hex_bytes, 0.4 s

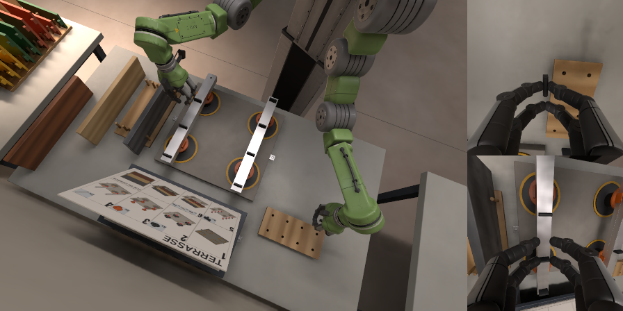R -138 690 464, 19 98 -7, 92 -20 -32, 14, tips 18 -15 147, 18 15 146, -18 15 147, -18 -15 147. L 360 804 44, 0 100 0, -33 0 -95, 2, tips 19 9 146, 18 -9 146, -18 -4 145, -18 6 145. Base. Camera 1691, 5 94 33, 100 -6 0

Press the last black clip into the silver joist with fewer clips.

8017FC800800800800E338008008008008008008008008008008008007FC7FF7FE800800800FFF8008008008008008008008008008008008007E734994F
